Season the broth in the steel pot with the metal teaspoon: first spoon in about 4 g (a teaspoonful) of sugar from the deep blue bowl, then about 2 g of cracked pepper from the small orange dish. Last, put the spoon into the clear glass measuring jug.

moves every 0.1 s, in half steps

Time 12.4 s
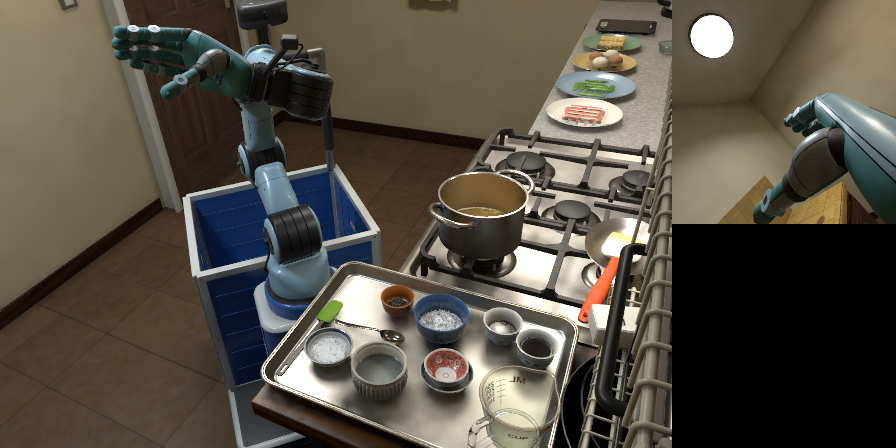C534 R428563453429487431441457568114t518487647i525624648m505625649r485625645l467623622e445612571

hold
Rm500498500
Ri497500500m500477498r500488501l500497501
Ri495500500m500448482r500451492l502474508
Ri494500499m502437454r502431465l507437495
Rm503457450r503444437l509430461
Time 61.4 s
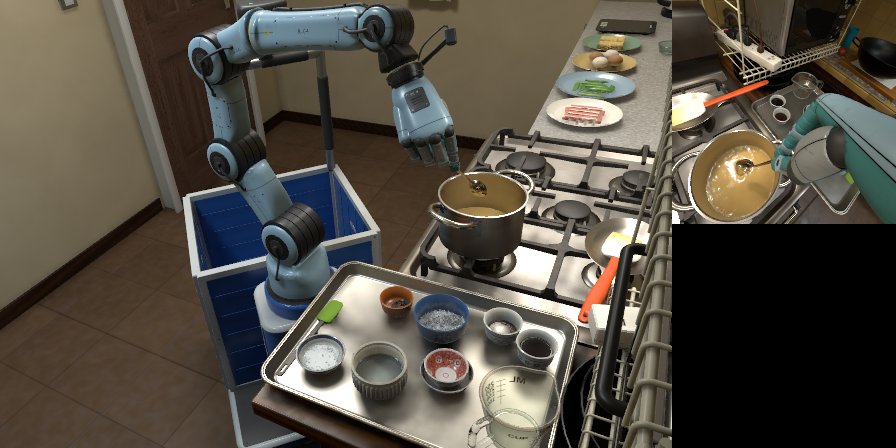C534 R546624470534593514507512401000t518547648i520560649m508553574r488551567l474549561e433592553

hold
hold
hold
hold
Rt506528488
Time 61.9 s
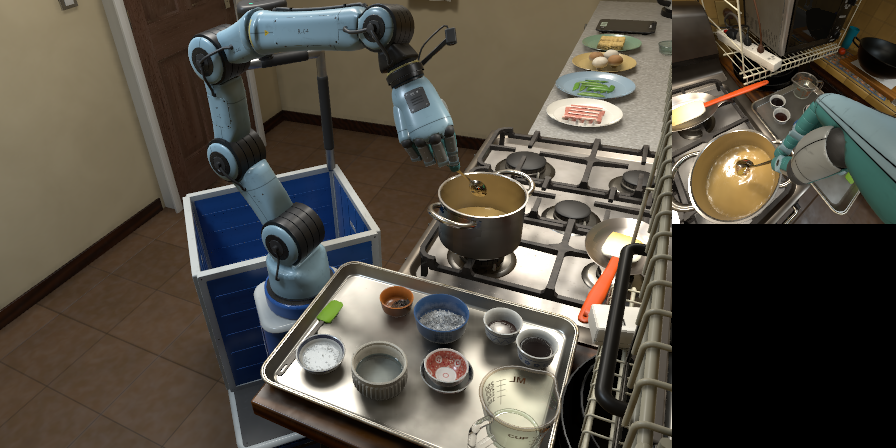C534 R546624470534593514507512401000t518547648i520560649m508553574r488551567l474549561e433592553

R499498498
R495494493504506500500
R488486487510512502500
R478474479519520503500
R471466471524528505500
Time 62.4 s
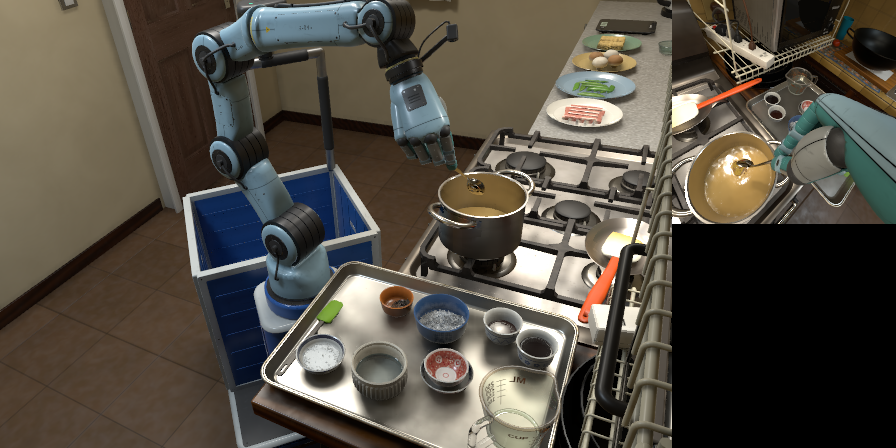C534 R544622468535592518500519402000t518547648i520560649m508553574r488551567l474549561e435591552

R466464464528534506500
R464472461530536505500
R464482459530538505500
R464494459529540503500
R464500459529542501500
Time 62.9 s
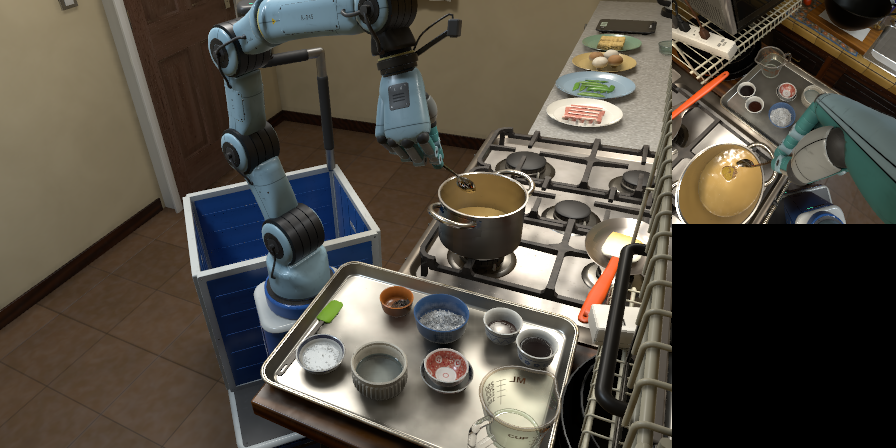C534 R537617460538588527474538411000t518547648i520560649m508553574r488551567l474549561e445587549

R464504459529542501500
R464504461527542502500
R465504462527540502500
R467504462527540502500
R467504462527540502500
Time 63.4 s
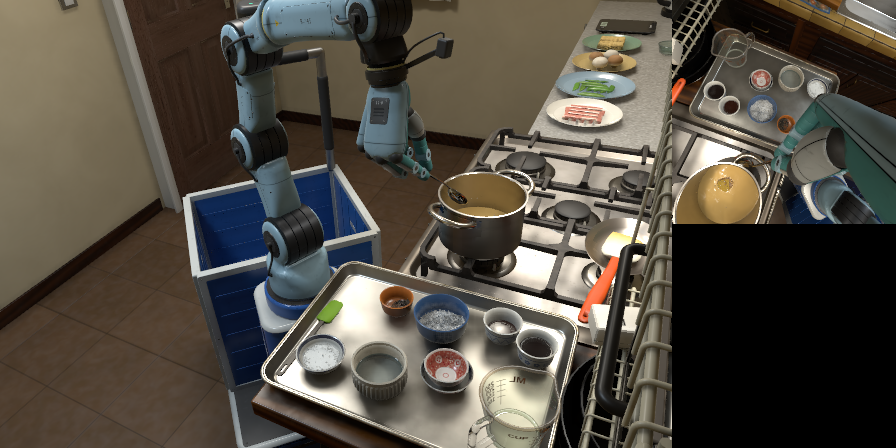C534 R530618452547583531451554432000t518547648i520560649m508553574r488551567l474549561e453585543

R467506462527542502500
R467508462527542502500
R468516459527542502500
R468526455528540504500
R466544449528540506500
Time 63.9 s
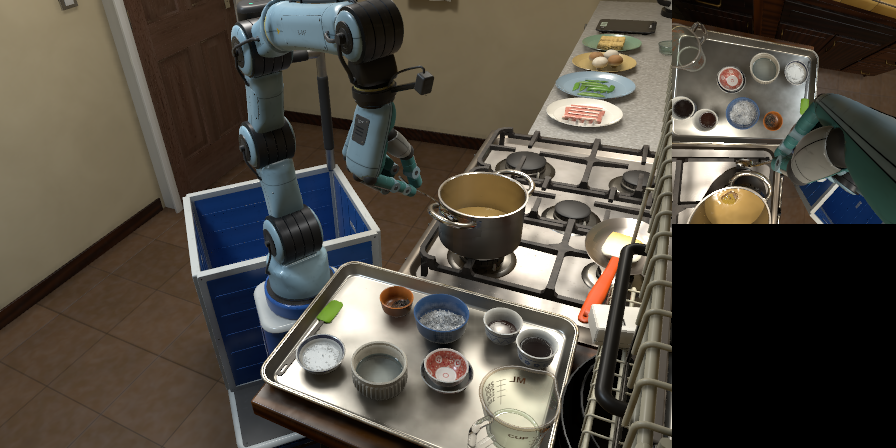C534 R524620445554578531435563457000t518547648i520560649m508553574r488551567l474549561e459584535

R464558445528540506500
R463570442526540506500
R465576441526540506500
R466580438527540508500e523518430
R469578441525538509500
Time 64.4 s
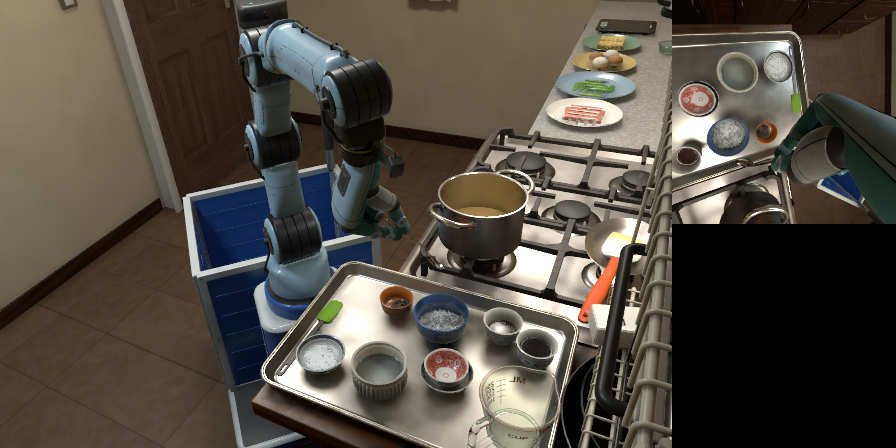C534 R517635432560574529424565494000t518547648i520560649m508553574r488551567l474549561e465586523

R475572450522532512500
R485564463518524517500
R497558477511514521500
R507552486506508526500
R511546495504504524500
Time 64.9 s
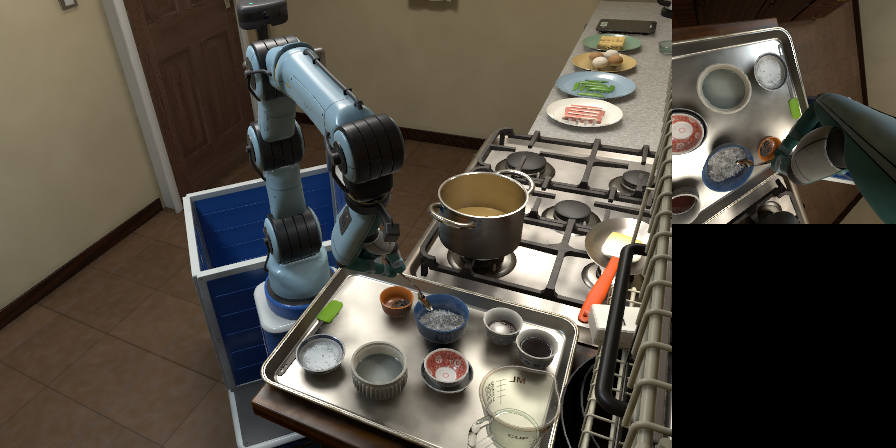C534 R515648426554579529416554511000t518547648i520560649m508553574r488551567l474549561e469589512

R507542497503502518500
R503538501500500506500
R498538501498500496500
R494536500497500482500
R492536501496500469500
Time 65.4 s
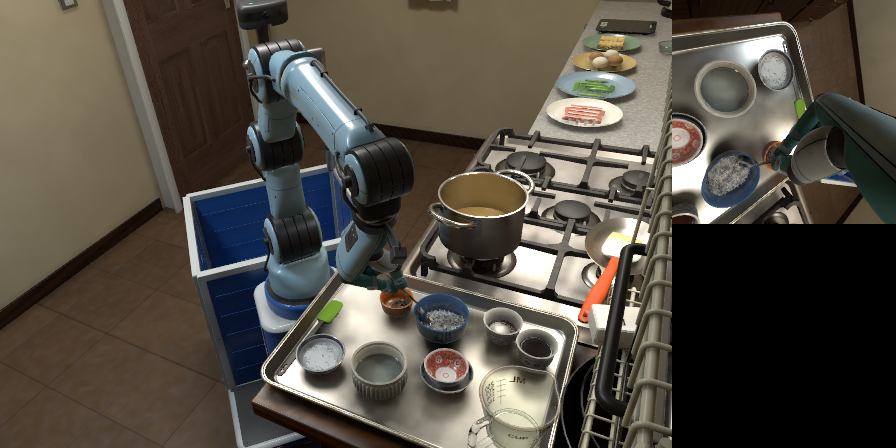C534 R515656425555579529417554511000t518547648i520560649m508553574r488551567l474549561e470590510

R492536501494500459500
R494538500494500455500
R498536501492500456500
R504534498494500459500
R508532499494500464500
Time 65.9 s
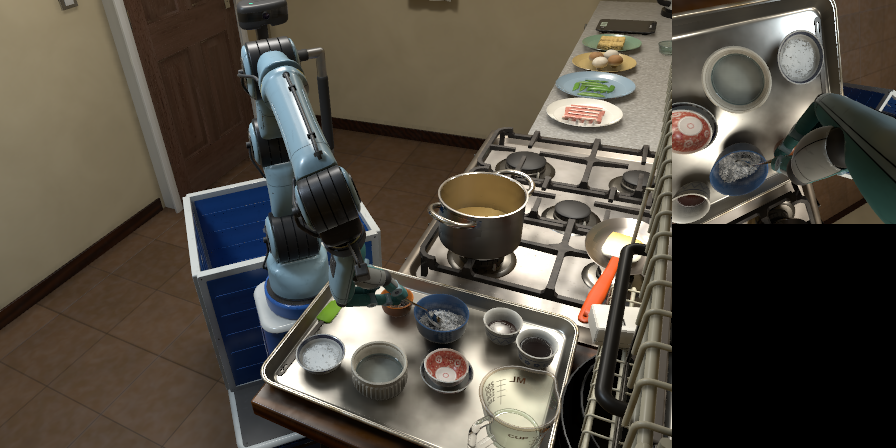C534 R516662425576560526436577508000t518547648i520560649m508553574r488551567l474549561e465590516

R510530498494502466500
R506528500494502466500
R500520500495502467500
R496514500496500469500
R494506500496500474500
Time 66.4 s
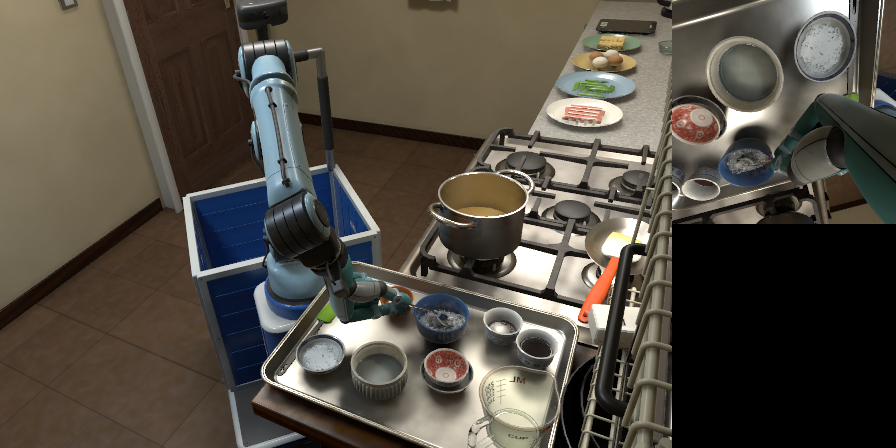C534 R517666425588542525456589506000t518547648i520560649m508553574r488551567l474549561e463591518

R494500500496500476500
R494494500496500476500
R492488501497500477500
R490482502496500480500
R486474502498500484500
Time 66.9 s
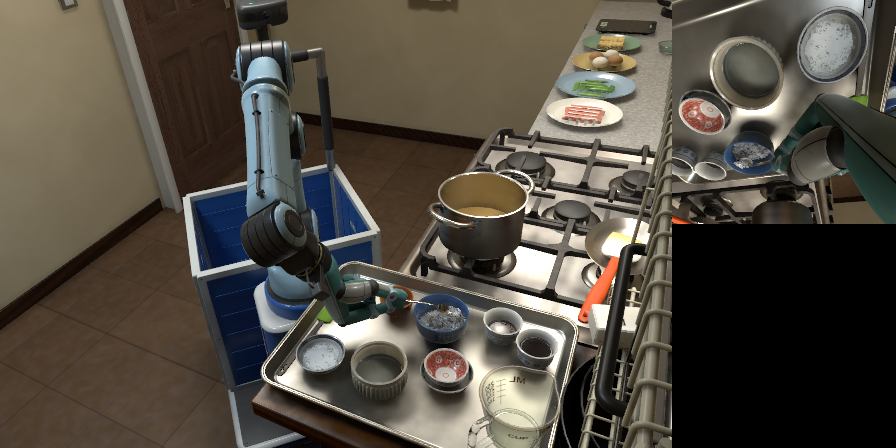C534 R516664425593528524470595504000t518547648i520560649m508553574r488551567l474549561e462592520

R484468502498500486500
R482468503500500489500
R484472502499500492500
hold
hold
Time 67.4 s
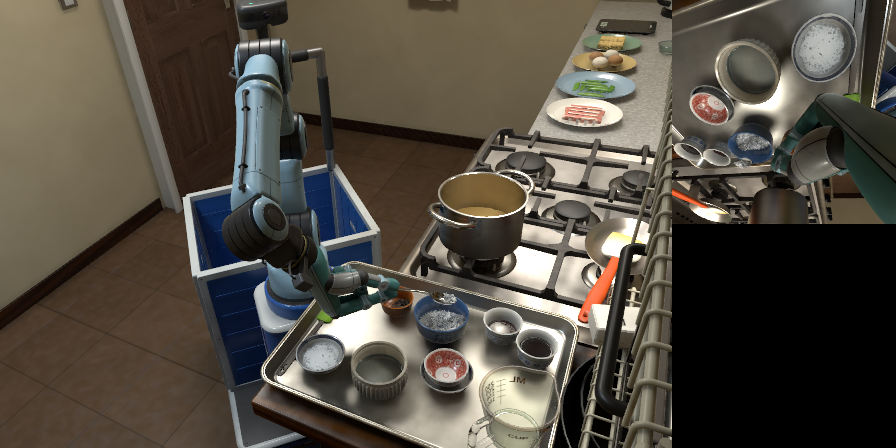C534 R513658426595522523477597503000t518547648i520560649m508553574r488551567l474549561e461591521

hold
hold
hold
hold
hold
